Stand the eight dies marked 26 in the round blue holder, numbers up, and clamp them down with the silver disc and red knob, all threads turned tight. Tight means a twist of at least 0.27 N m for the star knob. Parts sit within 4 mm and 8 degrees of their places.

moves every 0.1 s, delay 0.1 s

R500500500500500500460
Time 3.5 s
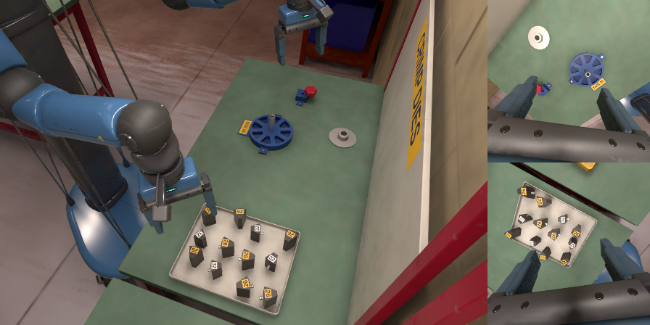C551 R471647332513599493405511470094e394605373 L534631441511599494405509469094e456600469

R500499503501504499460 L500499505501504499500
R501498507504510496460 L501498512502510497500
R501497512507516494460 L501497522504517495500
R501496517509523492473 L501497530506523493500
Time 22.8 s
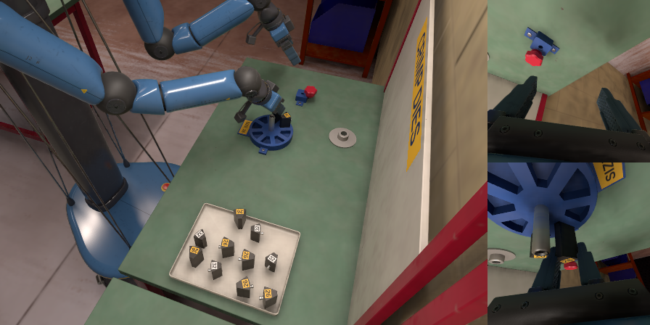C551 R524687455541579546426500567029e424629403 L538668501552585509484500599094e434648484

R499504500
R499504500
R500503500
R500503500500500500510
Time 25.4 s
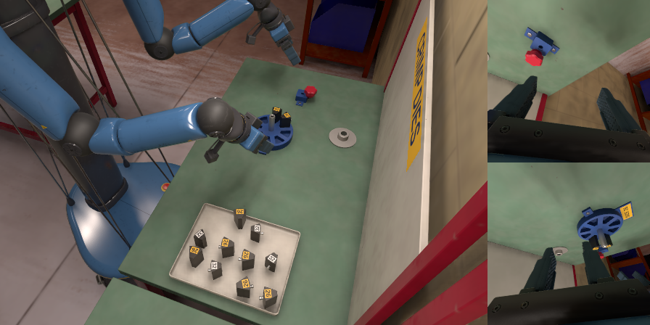C551 R509667395545579542432500573043e406641381 L538668501552585509484500599094e434648484

R489496447500503500500
R490496447
R490497447499502500500
R490497447499503501500
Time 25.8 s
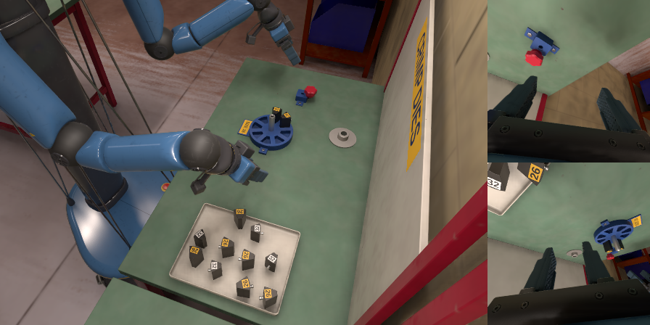C551 R504666368547579540435500576043e404641374 L538668501552585509484500599094e434648484

R489497447
R489496447500502500500
R490496447500503500500
R489497447
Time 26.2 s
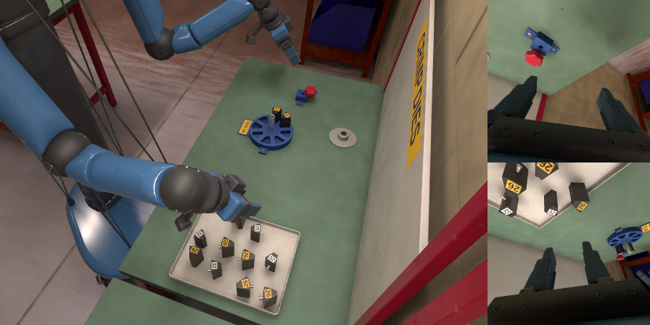C551 R499664345548579539437500578043e405639365 L538668501552585509484500599094e434648484

R490496447500502500500
R490496448500503500500
R490497450
R492500458499502500500
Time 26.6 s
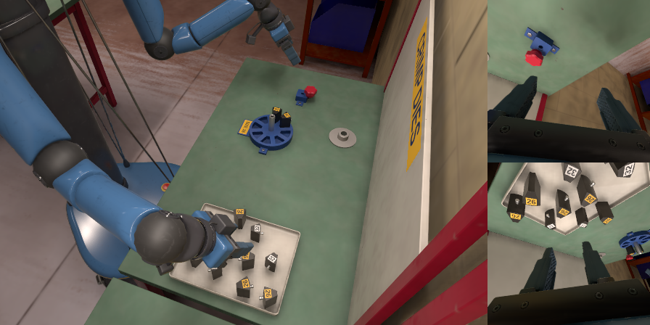C551 R495663325549579538439499580043e407634354 L538668501552585509484500599094e434648484

R495504467
R500516477500502500500
R505529486500502500500
R508537495
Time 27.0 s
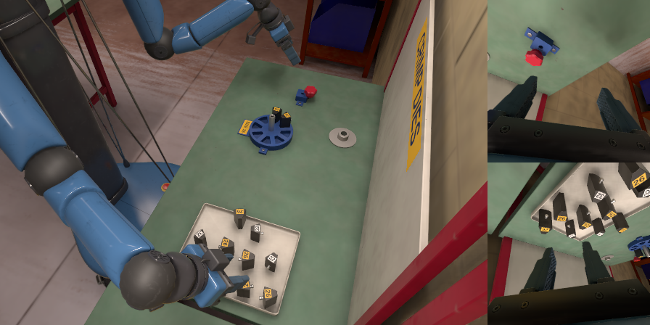C551 R495672314550579537442499581043e409631348 L538668501552585509484500599094e434648484

R509537501499501500500
R508529504
R506519504
R503509502500501500500
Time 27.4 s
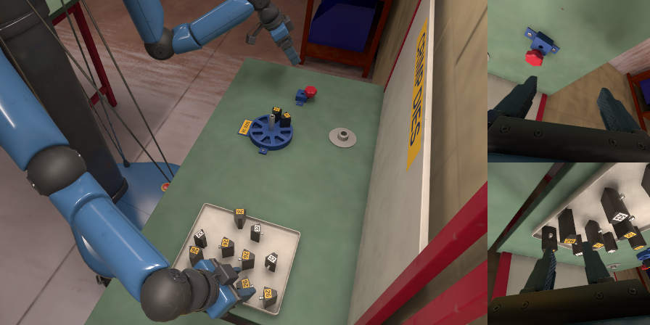C551 R498683315550579536442500581043e411630348 L538668501552585509484500599094e434648484

hold
R499500500
hold
hold
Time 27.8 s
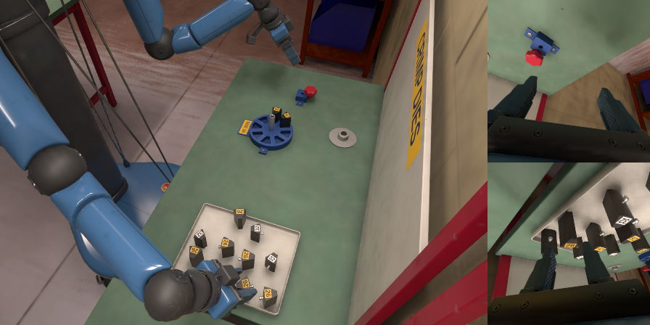C551 R498684315550579536443500582043e411630348 L538668501552585509484500599094e434648484

hold
R501504501
R502508502
R504511503
R504512503
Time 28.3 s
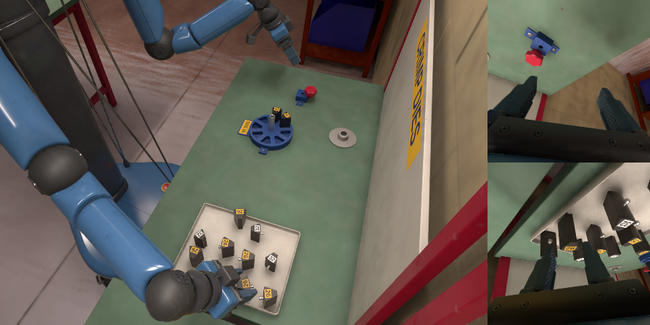C551 R499687316550579536443499582043e412629348 L538668501552585509484500599094e434648484

R503510503
R502507502
hold
R500501500
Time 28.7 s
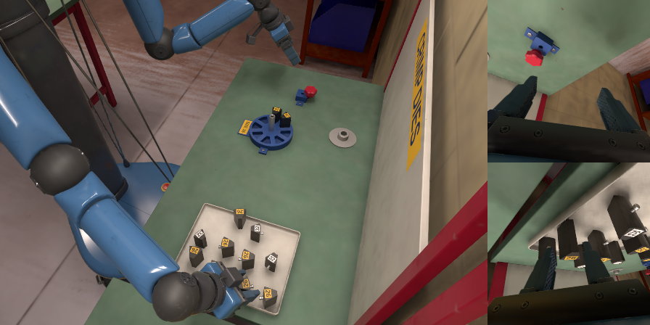C551 R500690316550579536443499582043e413629348 L538668501552585509484500599094e434648484

R500500500499500500460
R500500500499500500460
R500499500500500500460
hold
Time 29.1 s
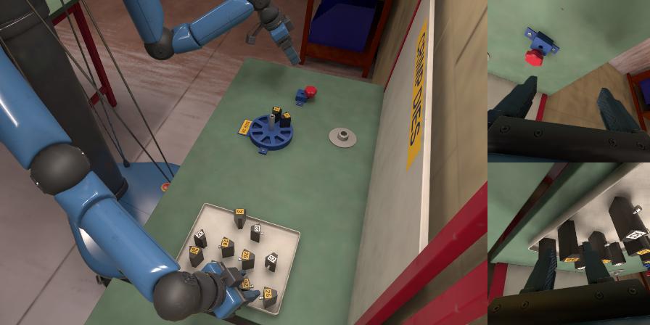C551 R500691316550579535443500582029e413629348 L538668501552585509484500599094e434648484

R499500500500500500471
hold
R500498500
R500488500
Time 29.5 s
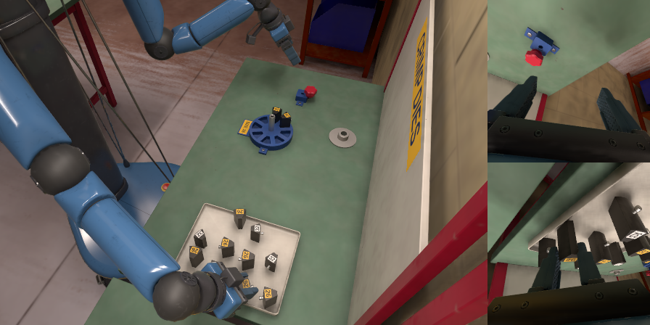C551 R500691316550579535443500582029e412629348 L538668501552585509484500599094e434648484

R500476501
R501467506500501499500
R503463512500503500500
R506466521500504500500
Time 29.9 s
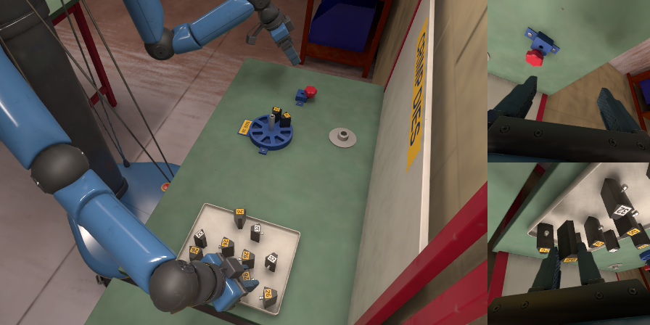C551 R501676320551579533445500584029e411632351 L538668501552585509484500599094e434648484

R508472530500504500500
R511480540500505500500
R513487546500506501500
R513494550500507501500
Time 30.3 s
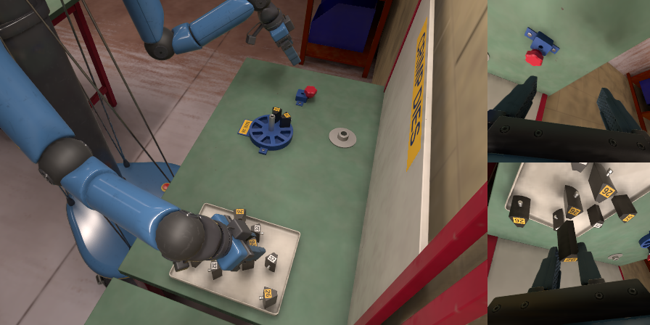C551 R506669338553580528453500588029e409636361 L538668501552585509483500599094e434648484

R513499551500507500500
R513502552500506500500
R513504552500506500500
R514504551500506500500
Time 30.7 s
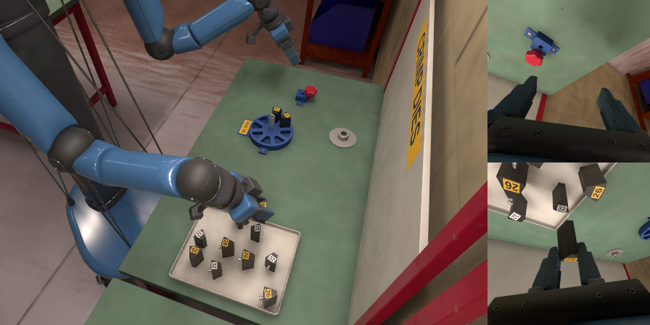C551 R512670358555581523461500592029e406640372 L538668501552585509483500599094e434648484

R513505551501506500500
R513504551501507499500
R513504552500507499500
R513504552500506500500
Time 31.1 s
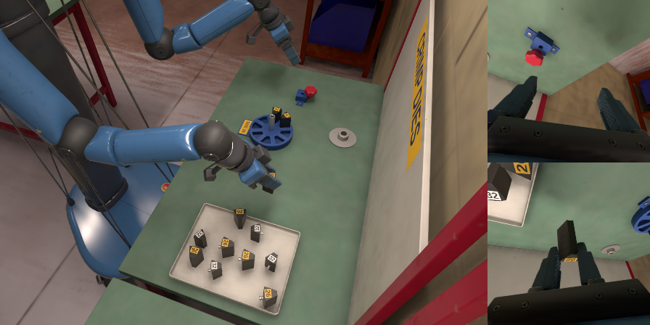C551 R518673381557580517470500596029e406641381 L538668501552585509483500599094e434648484

R513504551500506500500
R513505551500507499500
R513504551500507499500
R513504551501506499500
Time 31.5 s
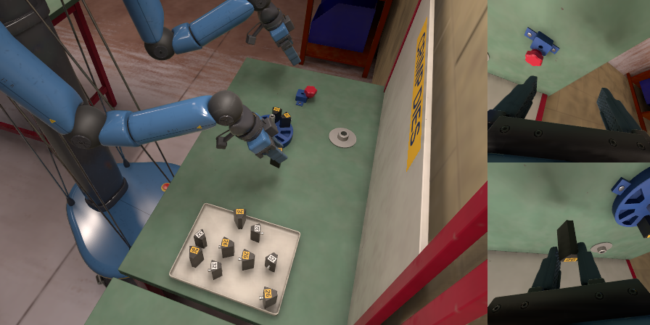C551 R524676403559580511480501598029e410640390 L538668501552585509483500599094e434648484

R513504551501506499500
R513505550500506499500
R513506549500506499500
R511507543501506499500
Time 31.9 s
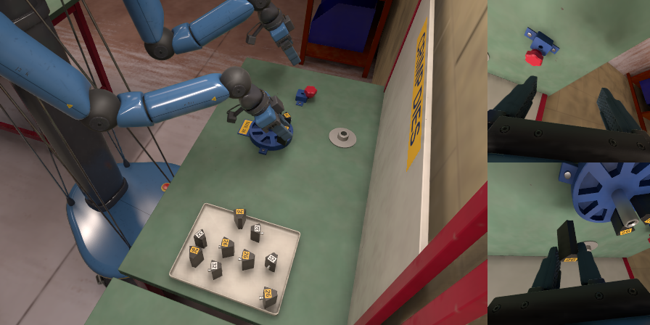C551 R530679426561579505490501599029e417635400 L538668501552585509483500599094e434648484

R508508534501505499500
R505510521
R502510510
R500506503
